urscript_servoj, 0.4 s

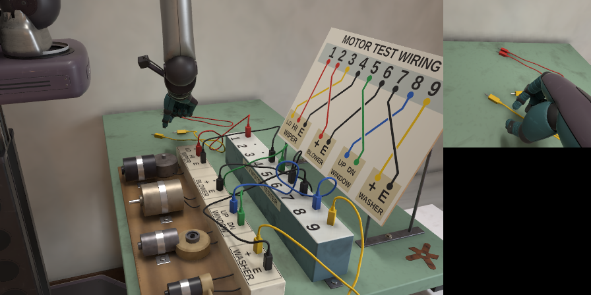R joints 7 56 -3 123 -91 -46 36, 349 96 80, -30 24 -92, 59 81 2, 8, tips 15 30 125, 15 63 125, 7 44 75, -10 40 66, -22 39 60. Torso joints 800. Base. Camera 148 -930 489, 30 85 -43, 94 -33 0
servoj([0.1290, 0.9707, -0.0530, 2.1418, -1.5894, -0.8035, 0.6330])
rq_move(233)
set_thumb([0.015, 0.030, 0.125])
set_index([0.015, 0.063, 0.125])
set_middle([0.007, 0.044, 0.075])
set_ring([-0.010, 0.040, 0.066])
set_little([-0.022, 0.039, 0.060])
set_torso([0.800])
set_base([0.000, 0.000, 0.0000])

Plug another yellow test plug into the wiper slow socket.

servoj([0.1445, 1.2213, 0.0019, 1.9506, -1.6206, -0.9100, 0.9134])
set_thumb([0.015, 0.029, 0.124])
set_index([0.015, 0.063, 0.126])
set_ring([-0.010, 0.040, 0.065])
set_base([0.000, 0.000, -0.0005])
